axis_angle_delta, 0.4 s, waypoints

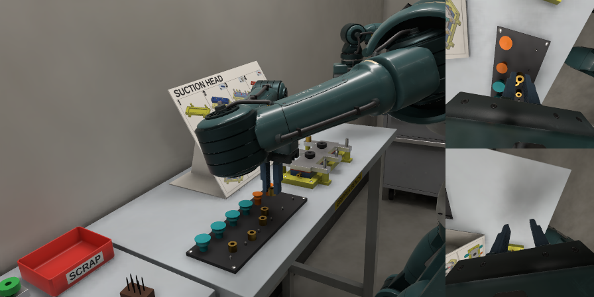R 357 -362 121, 0 1 -100, -91 -41 0, 41. L 344 183 62, 1 0 -100, -100 -2 -1, 16. Base. Camera -67 893 468, 57 -75 -35, -81 -58 -8

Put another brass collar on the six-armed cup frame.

right position: 0.0 0.0 0.0; rotation: -0.02 -0.08 -1.00 0.1
left position: -0.8 -4.8 5.4; rotation: 0.54 0.80 0.27 0.2; gripper: 1.1
base: 0.0 0.0 0.0
